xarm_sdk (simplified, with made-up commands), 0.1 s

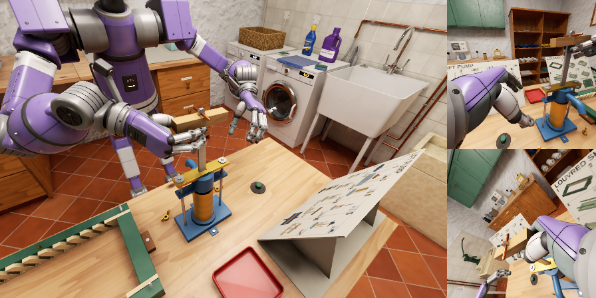R 571 7 336, 5 97 -22, 97 -10 -24, 0, tips 11 39 123, 23 51 125, 6 55 125, -10 43 55. L 517 177 232, 25 -59 -77, -95 0 -31, 72, tips 15 -3 125, 21 -90 126, 4 -90 125, -13 -91 121. Base. Camera 877 -166 572, -61 48 -63, 58 81 5
right.set_servo_cartesian([570.6, 7.0, 335.5, -132.3, -71.1, 37.8])
right.set_gripper_position(0)
right.move_thumb(11.5, 39.2, 123.4)
right.move_index(23.2, 51.0, 124.7)
right.move_middle(5.8, 55.3, 124.8)
right.move_ring(-10.1, 43.3, 55.3)
left.set_servo_cartesian([517.0, 177.4, 231.6, -158.4, -34.0, -102.2])
left.set_gripper_position(639)
left.move_thumb(15.4, -2.9, 124.6)
left.move_index(20.8, -90.0, 125.6)
left.move_middle(3.9, -90.2, 125.4)
left.move_ring(-12.6, -91.0, 121.4)
base.move(0.0, 0.0, 0.0)

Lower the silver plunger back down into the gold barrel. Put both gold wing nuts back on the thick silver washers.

right.set_servo_cartesian([569.6, 7.0, 330.2, -132.2, -70.9, 37.6])
right.move_thumb(30.1, 79.5, 97.3)
right.move_index(18.1, 30.9, 113.8)
right.move_middle(4.5, 30.4, 107.2)
right.move_ring(-10.1, 42.9, 55.6)
left.set_servo_cartesian([516.1, 177.2, 232.3, -158.3, -34.0, -102.3])
left.set_gripper_position(642)
left.move_thumb(15.4, -2.4, 124.5)
left.move_index(20.7, -90.1, 125.6)
left.move_middle(3.9, -90.0, 125.5)
left.move_ring(-12.6, -90.6, 121.4)
